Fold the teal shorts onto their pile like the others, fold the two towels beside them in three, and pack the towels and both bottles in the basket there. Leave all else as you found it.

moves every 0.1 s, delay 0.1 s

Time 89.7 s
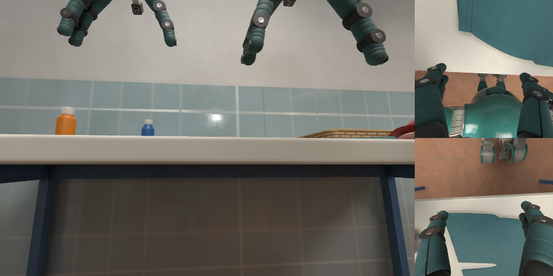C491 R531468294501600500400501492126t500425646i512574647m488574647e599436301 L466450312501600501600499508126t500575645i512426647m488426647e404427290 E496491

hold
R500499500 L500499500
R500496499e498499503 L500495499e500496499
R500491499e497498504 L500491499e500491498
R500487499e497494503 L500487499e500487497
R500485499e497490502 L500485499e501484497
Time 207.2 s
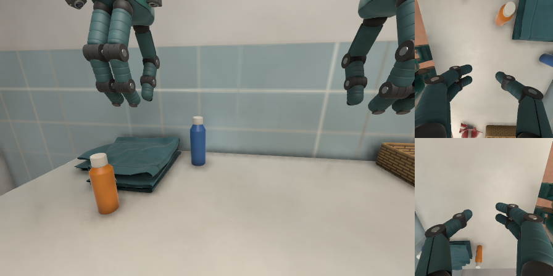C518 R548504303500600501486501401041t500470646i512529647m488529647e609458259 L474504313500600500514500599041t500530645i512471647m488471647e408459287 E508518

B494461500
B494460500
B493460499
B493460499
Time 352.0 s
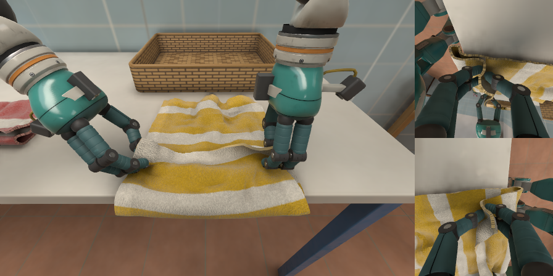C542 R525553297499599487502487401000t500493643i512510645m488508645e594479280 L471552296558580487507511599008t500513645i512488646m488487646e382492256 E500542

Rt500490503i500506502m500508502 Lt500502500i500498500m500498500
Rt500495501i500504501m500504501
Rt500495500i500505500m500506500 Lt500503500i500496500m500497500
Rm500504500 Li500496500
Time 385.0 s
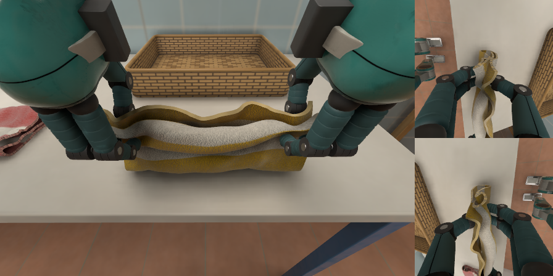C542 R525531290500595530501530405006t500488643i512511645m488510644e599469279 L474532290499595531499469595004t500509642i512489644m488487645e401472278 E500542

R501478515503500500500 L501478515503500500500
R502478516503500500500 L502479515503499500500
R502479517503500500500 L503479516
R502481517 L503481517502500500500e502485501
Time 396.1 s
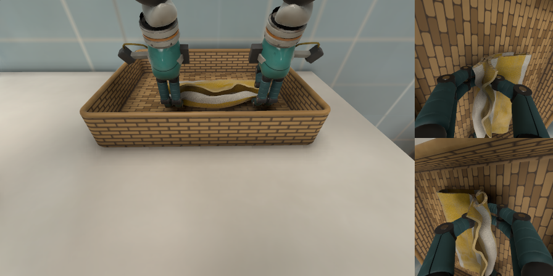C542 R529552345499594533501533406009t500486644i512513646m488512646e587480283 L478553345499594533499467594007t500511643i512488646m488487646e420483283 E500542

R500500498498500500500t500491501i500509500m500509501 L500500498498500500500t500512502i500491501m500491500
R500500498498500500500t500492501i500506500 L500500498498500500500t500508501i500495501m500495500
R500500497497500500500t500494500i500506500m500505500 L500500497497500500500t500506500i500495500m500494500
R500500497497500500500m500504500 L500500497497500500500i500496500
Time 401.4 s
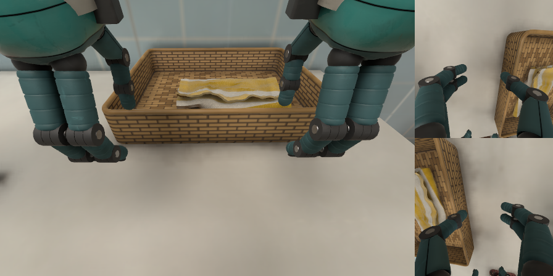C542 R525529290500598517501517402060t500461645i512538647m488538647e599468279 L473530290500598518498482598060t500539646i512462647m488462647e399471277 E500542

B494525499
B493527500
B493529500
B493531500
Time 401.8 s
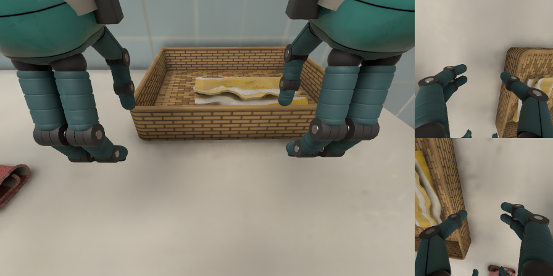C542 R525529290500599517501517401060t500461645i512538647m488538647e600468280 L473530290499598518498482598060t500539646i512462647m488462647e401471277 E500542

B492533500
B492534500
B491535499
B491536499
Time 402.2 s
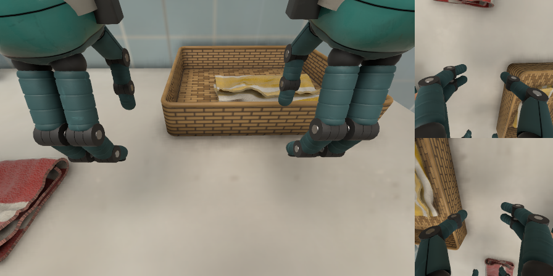C542 R525529290500599517501517402060t500461645i512538647m488538647e601468280 L473530290500598518498482598060t500539646i512462647m488462647e401471277 E500542

B491538500
B491539500
B491539500
B490539499
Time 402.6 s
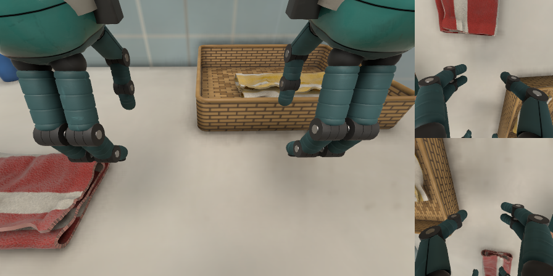C542 R525529290500599517501517402060t500461645i512538647m488538647e599468279 L473530290500598518498482598060t500539646i512462647m488462647e400471277 E500542

B490539499
B490540500
B491540500
B491539500
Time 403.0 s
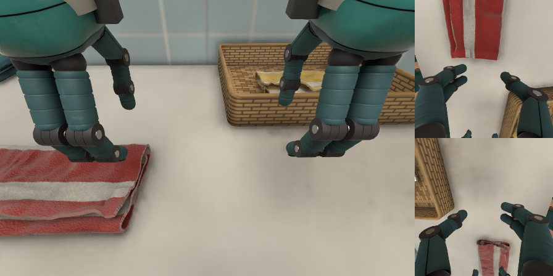C542 R525529290500598517501517402060t500461645i512538647m488538647e601468280 L473530290499598518498482598060t500539646i512462647m488462647e402471277 E500542

B491539500
B491538499
B491537499
B491536500
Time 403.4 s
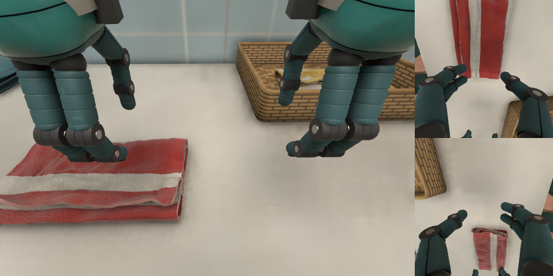C542 R525529290500598517501517402060t500461645i512538647m488538647e599468279 L473530290500598518498482598060t500539646i512462647m488462647e400471277 E500542

L500500500 B491535500
B492534500
B492532500
B493530500
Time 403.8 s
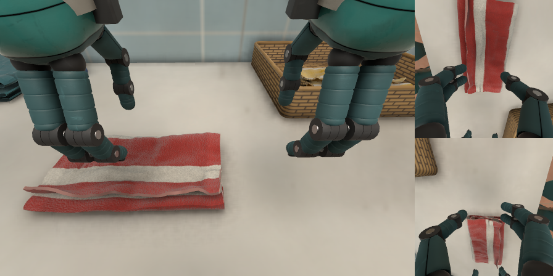C542 R525529290500598517501517402060t500461645i512538647m488538647e599468279 L473530290500598518498482598060t500539646i512462647m488462647e399471277 E500542

B493528499
B494526499
B494524500
B495522500
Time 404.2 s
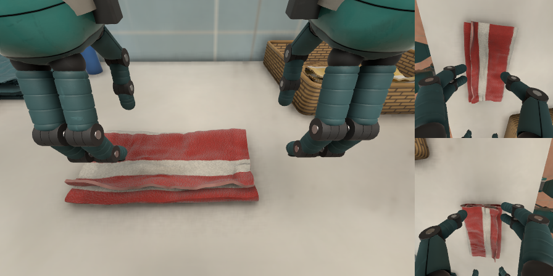C542 R525529290500598517501517402060t500461645i512538647m488538647e599468279 L473530290500598518498482598060t500539646i512462647m488462647e399471277 E500542

B495520500
B496518500
B496515500
B497512500
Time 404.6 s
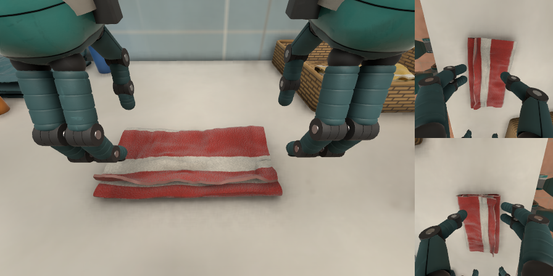C542 R525529290500598517501517402060t500461645i512538647m488538647e599468279 L473530290500598518498482598060t500539646i512462647m488462647e399471277 E500542

B498509500
B499507500
hold
B499501500
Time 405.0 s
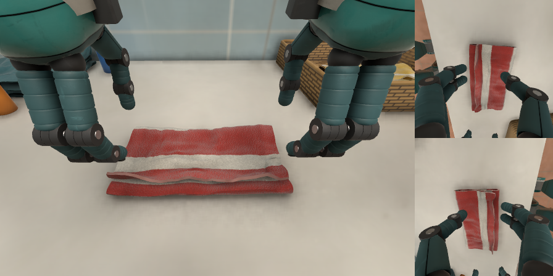C542 R525529290500599517501517402060t500461645i512538647m488538647e599468279 L473530290500598518498482598060t500539646i512462647m488462647e400471277 E500542

hold
hold
hold
hold
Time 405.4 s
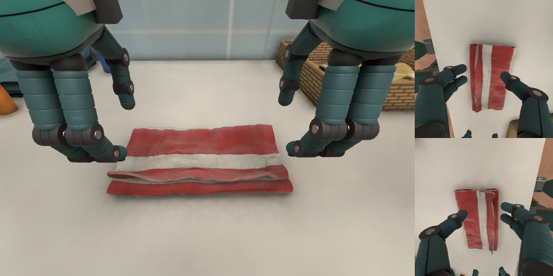C542 R525529290500598517501517402060t500461645i512538647m488538647e599468279 L473530290500598518498482598060t500539646i512462647m488462647e399471277 E500542

hold
hold
R499504499 L499505499
R498510498t500501500i500499500m500499500 L498510498t500499500
R496516497 L497516498499500500500i500501500m500501500
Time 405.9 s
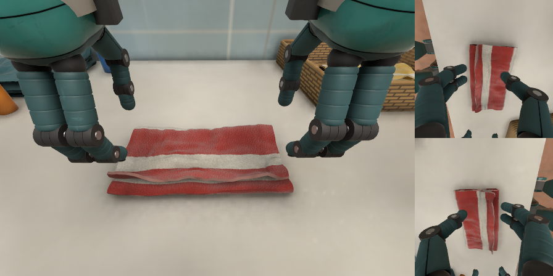C542 R524529290500598517501517402060t500461645i512538647m488538647e598468279 L473530290500598518498482598060t500539646i512462647m488462647e399472277 E500542

R495519497499499500500 L497520497
R496521497i500499500m500499500 L497522497t500496500i500503500m500503500
R498522497 L497521498t500499500i500501500m500501500
R498522498 L498522499499500500500
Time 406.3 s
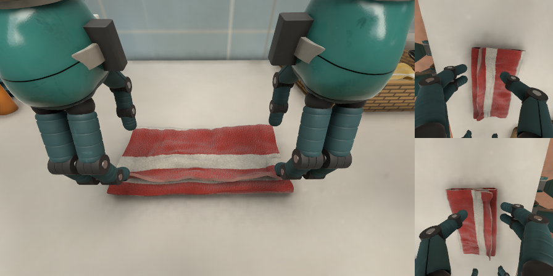C542 R523537289500599516502516401059t500462645i512537647m488538647e597473280 L472538289500599517498483599058t500538646i512463647m488463647e398477275 E500542

R499522499 L499522499
R500522500 L500522500t500501500
R500521500 L500521500
R500517500500499501500 L500517500
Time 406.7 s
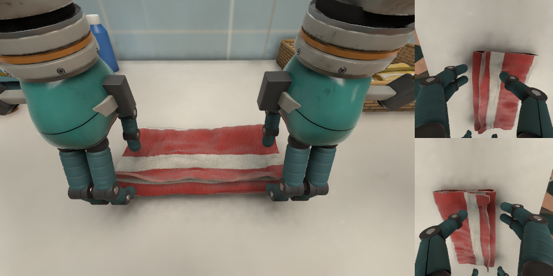C542 R522547288500599516502516401058t500462645i512537647m488537647e596479279 L471548289499599516498484599057t500537646i512463647m488463647e398483274 E500542

R500512500 L500512500
R501507500500500500500 L500506500
R500502500
hold
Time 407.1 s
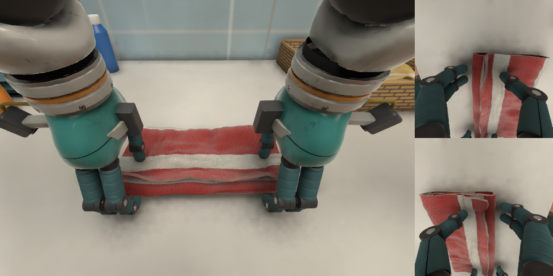C542 R522552288500599516503516401058t500462645i512537647m488537647e596483278 L471553289499599516498484599057t500537646i512463647m488463647e398486273 E500542

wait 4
R500499501
hold
hold
hold
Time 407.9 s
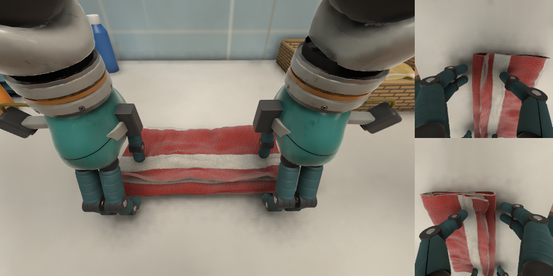C542 R522552289500599516502516401058t500462645i512537647m488537647e596482278 L471554288499599516498484599057t500537646i512463647m488463647e398486273 E500542

R500501500 L500501500
L500502500
R500502499
R500503499 L500502500
R500503500 L500503500
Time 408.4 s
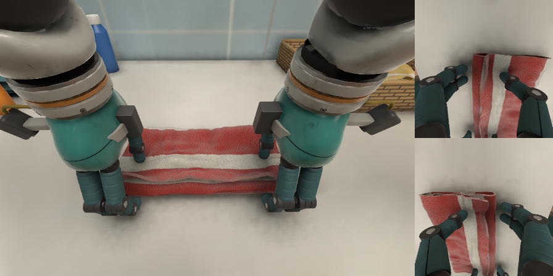C542 R522553289500599516502516401058t500462645i512537647m488537647e596483278 L471554289499599516498484599057t500537646i512463647m488463647e398486273 E500542

R500502500
R500502500 L500502500
R500503500 L500502500
R500503500 L500502500
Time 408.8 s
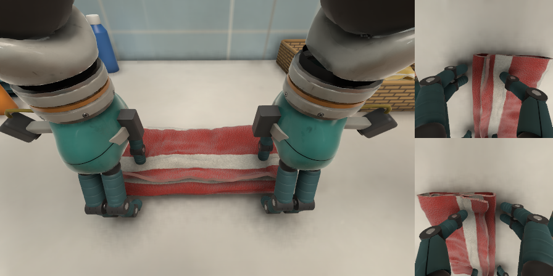C542 R522554289500599516502516401058t500462645i512537647m488537647e596484278 L471555288499599516498484599057t500537646i512463647m488463647e398487273 E500542

R500502500 L500502500
R500502500 L500502500
R500502499 L500502500
R500502499 L500503500
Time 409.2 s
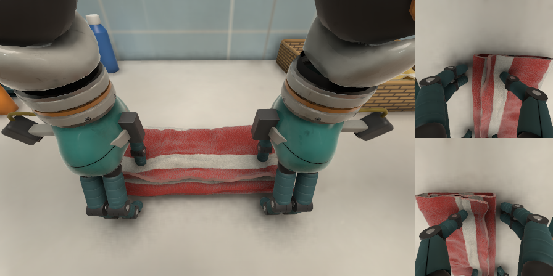C542 R522555289500599516502516401058t500462645i512537647m488537647e596484278 L471556288500599516498484599057t500538646i512463647m488463646e398487272 E500542

R500503500
L500502500
R501503501
hold
R501502501 L500501501
Lm500499501
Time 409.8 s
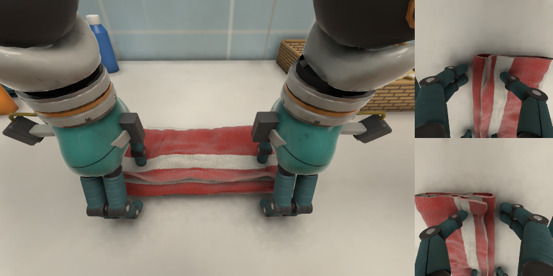C542 R522555288499599515502515401058t500462645i512537646m488537646e596484278 L471556288500599515498485599057t500538646i512464646m488464646e398487273 E500542

hold
Rt500501500 Lt500500499i500499500
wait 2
Rt500502500i500499500m500499500 Lt500498500i500502500m500501500
Rt500507499i500495500m500495500 L500502500t500492499i500506499m500506499
Rt500513498i500490499m500490499 Lt500486498i500511498m500510498
Rt500515497i500487498m500487498 Lt500484497i500512498m500513498
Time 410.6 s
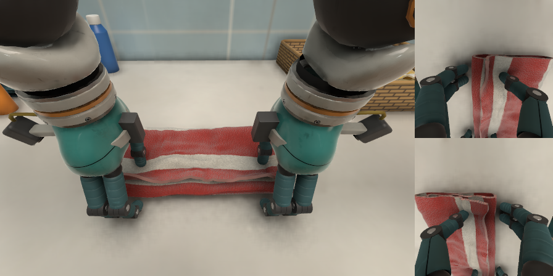C542 R522555288499599515502515401048t500468645i512533646m488533646e596484278 L471556288500599516498484599047t500532644i512468646m488468646e398487272 E500542

Rt500511498m500490499 L500501501t500490498m500509499
R500501500t500494502i500503501m500503501 Lt500495500i500505500
R500502500t500489503m500507502 L500502500t500499501i500502501m500502501
Rt500488502m500506501 Lt500501501i500500501
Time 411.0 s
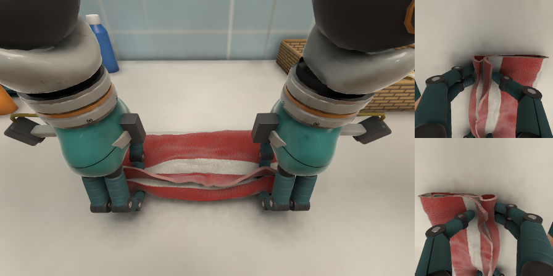C542 R522556289499599516502516401040t500470645i512528646m488527646e596485278 L471557289499599516498484599029t500523643i512476645m488476645e399488272 E500542

Rt500492501i500504501m500505501 L500502500t500501501i500500501
Rt500495501i500505501m500506501 L500502500m500500501
R500502500 Lt500502502i500500501
Rt500499500i500506501m500507501 Lm500499501
R500503500t500505500i500501501m500501501 Lt500502501i500499500
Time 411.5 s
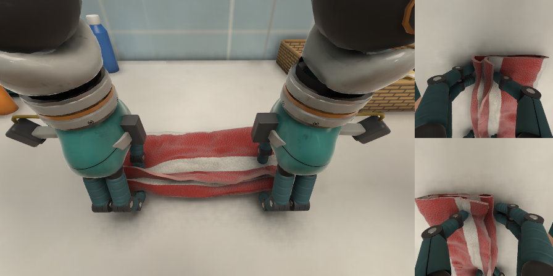C542 R522556289499599516502516401049t500463646i512529646m488529646e596485278 L471557289500599516498484599030t500523644i512476646m488477646e399488273 E500542

Rt500506499 L500503501t500504501i500497501m500496501
R500502501t500501499 Lt500506501i500495501m500494501
R500502501t500505499i500496500m500497500 L500502501t500507501i500494501m500494501
Rt500503499i500501500m500501500 Lt500507501m500493501
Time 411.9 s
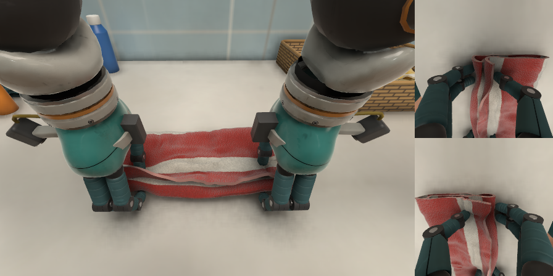C542 R522556289499599516502516401045t500467645i512529646m488529646e596485278 L471557289500599516498484599034t500527645i512475646m488476646e399488273 E500542

Rt500504500 Lt500506501i500493501m500493501
L499502500t500505501m500493501
Rm500501501 Li500493501m500492501
Rt500503499i500499500m500499500 Lt500499500i500501500m500500501
R500502501t500510498i500493499m500493499 L499502500t500493498i500505499m500505499
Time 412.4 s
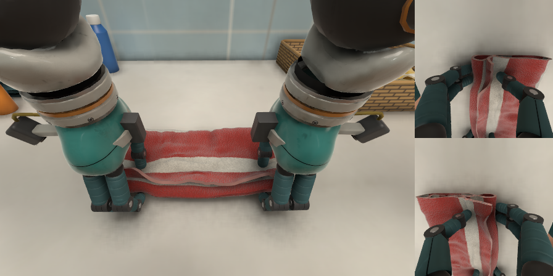C542 R522556289499599516502516401042t500469645i512529646m488529646e596485278 L471556289500599516498484599042t500531645i512472646m488472646e398488273 E500542

Rt500516496i500488498m500488498 Lt500487497i500510498m500510498
R500502501t500516495i500487497m500488497 Lt500485496i500511497m500511497
Rt500510498i500492499m500492499 L500501500t500489498i500508499m500508499
R500502500t500503500m500496500 L500502500t500496500i500504500m500503500
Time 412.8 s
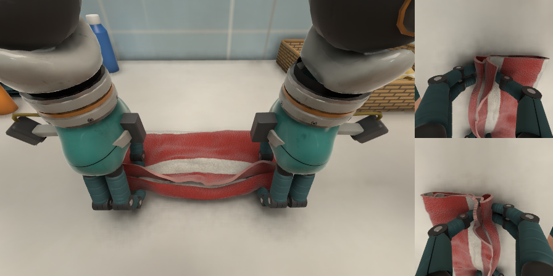C542 R522556289499599516502516401018t500483642i512518644m488519644e595485278 L471557289500599516498484599022t500520643i512481644m488481644e398488272 E500542

Rt500499502i500500501m500499501 Lt500500501i500501501m500501501
R500502500i500500501m500500501 L500502499t500501501m500500501
Rt500498502i500501501m500501501 Lt500502502i500499501m500499501
R501503500 Lt500502502m500499501
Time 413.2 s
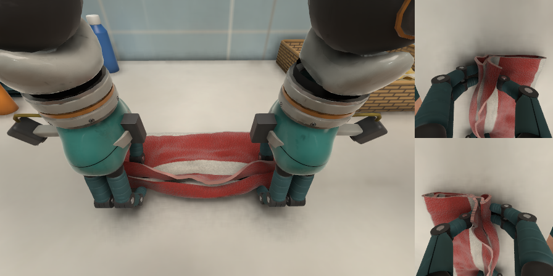C542 R522556289499599516502516401018t500483643i512518645m488519645e595485278 L471557289499599516498484599019t500519643i512483645m488482645e399488272 E500542

Rt500497502 L500503500t500502502
hold
R500502501t500497501 L500502501t500503501i500499500
R500502502t500495501i500503501m500503501 Lt500504501i500497501m500497501
Rt500493502i500505501m500505501 Lt500506502i500495501m500495501
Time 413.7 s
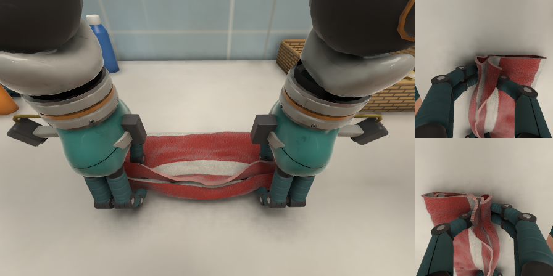C542 R522556289499599516502516401020t500482644i512519646m488519646e596485278 L471557289499599516498484599021t500519644i512482646m488481646e399488273 E500542

Rt500493502i500506501m500505501 Li500494501m500494501
Rt500493502m500505501 Lt500507501
Rt500494501i500506501m500505501 Lt500507501i500496500m500494500
Rt500494501m500505501
